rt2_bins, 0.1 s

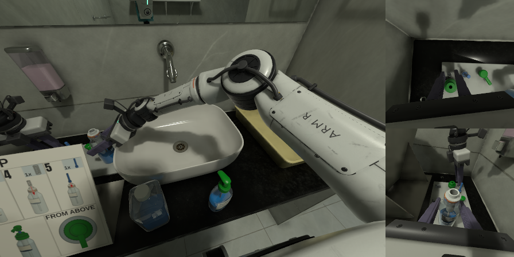R 548 243 94, 11 84 -53, 99 -13 0, 59. L 618 434 45, 26 4 -96, 17 -99 0, 30. Base. Camera 151 -22 460, 72 -19 -67, -26 -97 0

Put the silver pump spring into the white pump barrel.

0 128 128 128 128 128 128 158 128 128 128 128 128 128 196 128 128 128
